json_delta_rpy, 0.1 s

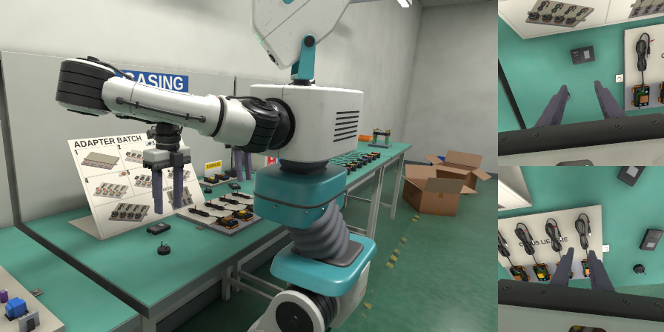R 367 -177 900, -18 5 -98, -27 -96 0, 30. L 340 220 900, 0 0 -100, 0 -100 0, 56. Base. Camera -325 782 1227, 56 -80 -23, -81 -58 5

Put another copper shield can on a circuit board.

{"right": {"position": {"x": 26.0, "y": 6.5, "z": -0.7}, "rotation": {"roll": 0.7, "pitch": 1.4, "yaw": -7.7}}}
